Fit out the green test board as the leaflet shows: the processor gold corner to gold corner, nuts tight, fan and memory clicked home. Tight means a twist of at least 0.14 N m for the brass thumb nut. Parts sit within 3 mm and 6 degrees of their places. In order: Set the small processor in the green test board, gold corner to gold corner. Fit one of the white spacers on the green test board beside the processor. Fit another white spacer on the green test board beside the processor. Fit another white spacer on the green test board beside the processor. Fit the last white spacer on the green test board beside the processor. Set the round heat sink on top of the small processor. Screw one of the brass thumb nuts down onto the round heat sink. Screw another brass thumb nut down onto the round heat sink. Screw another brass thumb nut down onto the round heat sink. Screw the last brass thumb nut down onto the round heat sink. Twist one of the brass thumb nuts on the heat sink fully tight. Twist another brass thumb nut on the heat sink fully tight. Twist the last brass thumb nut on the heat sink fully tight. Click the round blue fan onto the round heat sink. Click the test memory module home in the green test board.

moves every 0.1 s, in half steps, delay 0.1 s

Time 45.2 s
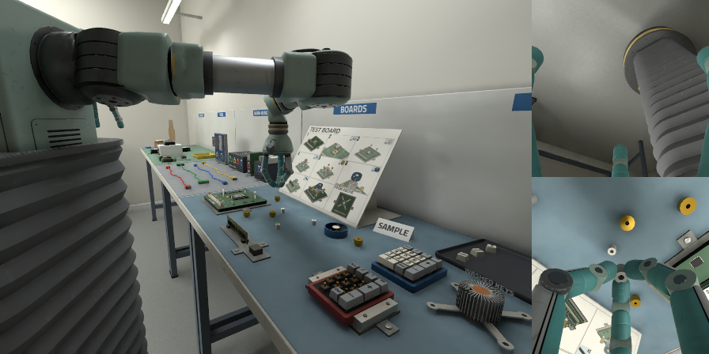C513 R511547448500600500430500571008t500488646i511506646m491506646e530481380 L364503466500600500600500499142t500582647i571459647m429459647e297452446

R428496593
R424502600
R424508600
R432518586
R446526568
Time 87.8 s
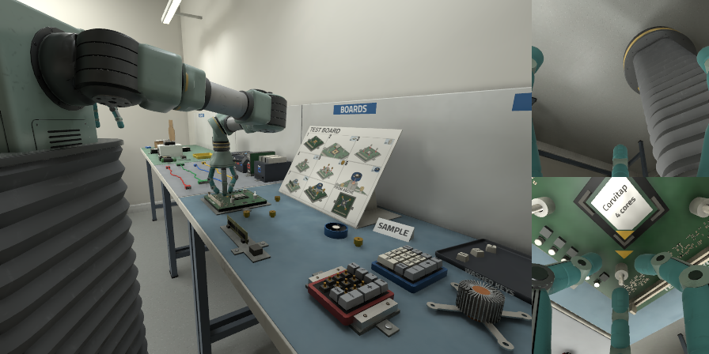C513 R463563483500600500429500430044t500467647i524514647m475514647e504495427 L364503466500600500600500499142t500582647i571459647m429459647e297452446

R548406438500510500500t500496500
R571420409500514500500
R592446384498516499500m499501500
R603470372498518499500
R606486367498518499500
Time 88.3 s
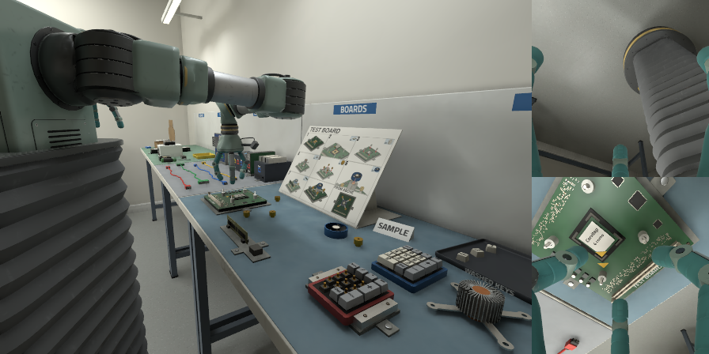C513 R474548470500600500424500435067t500458647i536521647m464521647e515487416 L364503466500600500600500499142t500582647i571459647m429459647e297452446

R607494365500518500500
R608498363500518500500
R608498363500518500500
R608496363498518499500
R608496363498518499500
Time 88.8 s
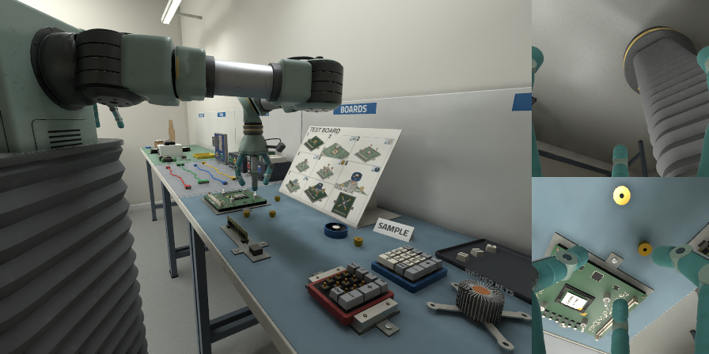C513 R495548445500600500417500445067t500458647i536521647m464521647e528483387 L364503466500600500600500499142t500582647i571459647m429459647e297452446

R608496363498518499500
R608496363500518500500
R608496363500518500500e488462345
R608496363500518500500
R608496363500518500500
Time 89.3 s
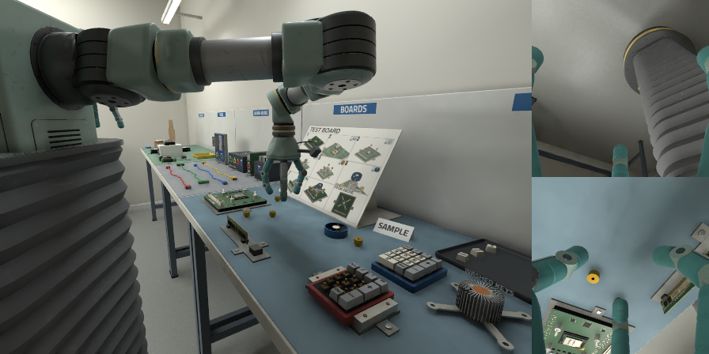C513 R516548420500600500411500455067t500458647i536521647m464521647e531475355 L364503466500600500600500499142t500582647i571459647m429459647e297452446

R608498363500518500500
R610498364500518500500
R608498363498518499500e460478400
R610496364498518499500
R608496363498518499500
